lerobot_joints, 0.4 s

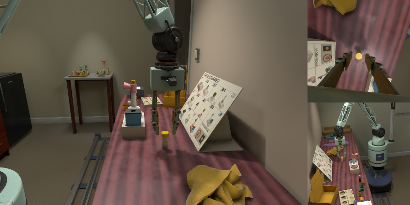R joints 62 27 121 0 32 -62, 327 -547 96, 0 0 -100, 0 100 0, 56. Torso joints 21. Base. Camera -388 -441 423, 95 -8 -29, -8 -100 0
{"j1.pos": 61.6, "j2.pos": 26.8, "j3.pos": 121.0, "j4.pos": 0.3, "j5.pos": 32.2, "j6.pos": -61.7, "grip.pos": 32, "t1.pos": 20.7, "forward.pos": 0.0, "left.pos": 0.0, "turn_left.pos": 0.0}

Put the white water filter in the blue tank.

{"j1.pos": 61.6, "j2.pos": 27.4, "j3.pos": 121.4, "j4.pos": 0.3, "j5.pos": 31.1, "j6.pos": -61.7, "grip.pos": 32, "t1.pos": 20.8, "forward.pos": 0.0, "left.pos": 0.0, "turn_left.pos": 0.0}
